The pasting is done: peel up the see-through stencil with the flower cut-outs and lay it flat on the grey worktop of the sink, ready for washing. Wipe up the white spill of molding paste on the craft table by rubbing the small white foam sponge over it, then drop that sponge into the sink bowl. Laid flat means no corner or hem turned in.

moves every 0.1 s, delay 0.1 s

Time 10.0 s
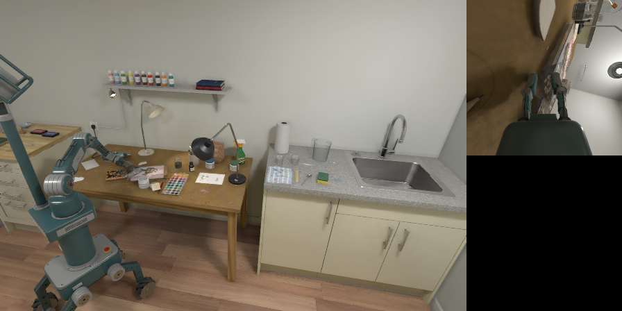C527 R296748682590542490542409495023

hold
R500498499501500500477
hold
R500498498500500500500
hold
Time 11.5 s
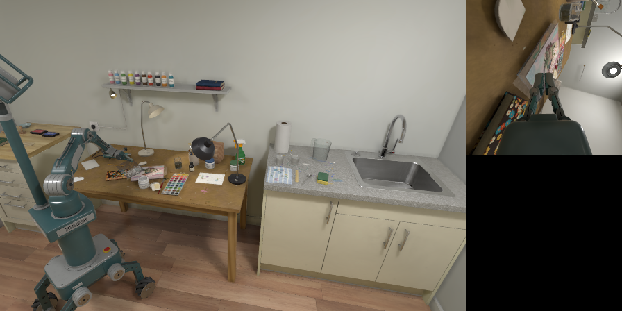C527 R300729681590542490542409495001

R523452491
R532459486500501500500
R540470481500502501500
R545478477499502501500
R546483475499502501500
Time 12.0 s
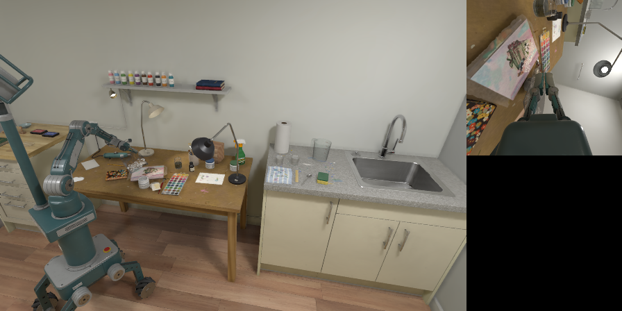C527 R318711674589543487543410494001

R546484473500502501500
R545485471500502501500
R544485469500502501500
R542486468500503501500
R541486466500503501500
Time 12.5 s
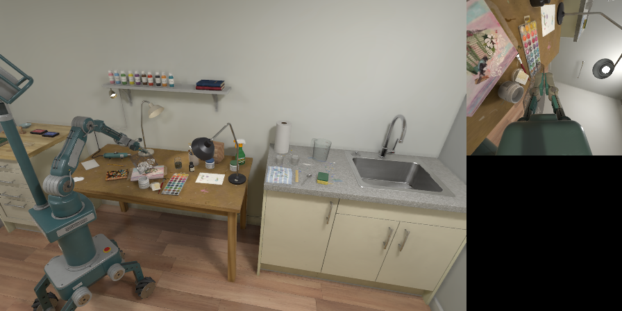C527 R342704660588545483545411493001

R540486464500502501500
R539486462500502501500
R537487460500502501500
R535487459500503501500
R533487457500503502500
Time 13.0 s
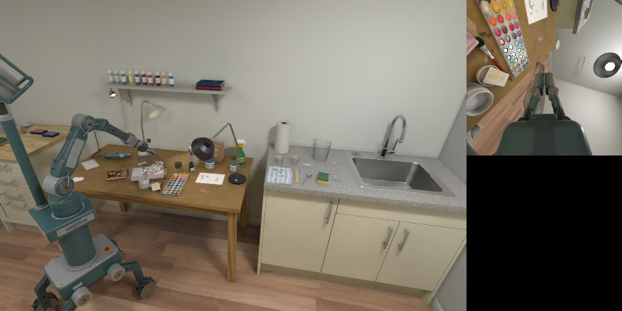C527 R364697640586547480546412491001

R531488456
R529488454500502501500
R527488453500503501500
R525489452501503501500
R523489450501503502500
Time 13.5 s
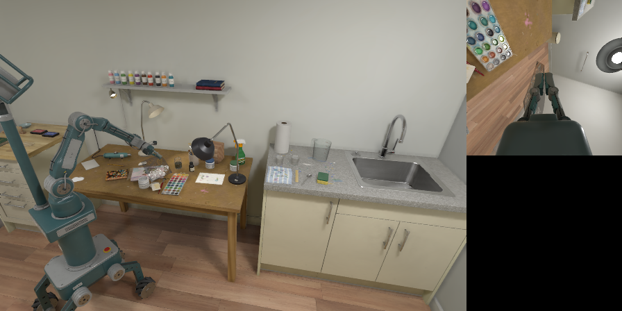C527 R380692616584549476548413489001

R520490449500503502500
R518490448500503501500
R515491448501503501500
R513491447501503501500
R510492446501503502500
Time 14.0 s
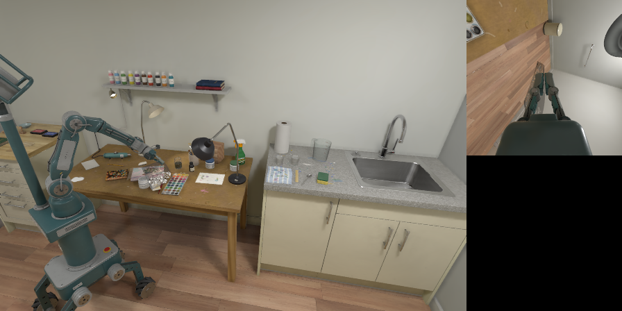C527 R390687589581552472550414485001

R507492445
R504492445501503501500
R501493445501503501500
R498494445501503502500
R495494445501503501500
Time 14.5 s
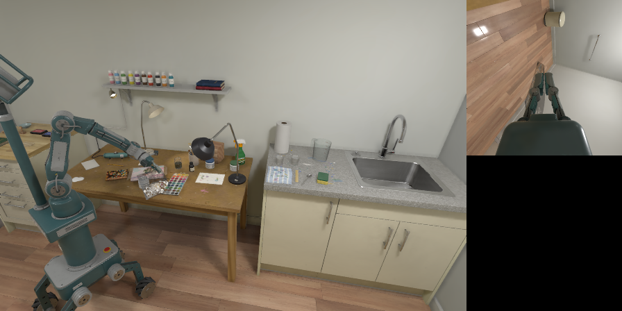C527 R393684560578554470551416482001

R491495445501504501500
R488496446501504501500
R486496448501503501500
R485497451501503501500
R486497461501503501500
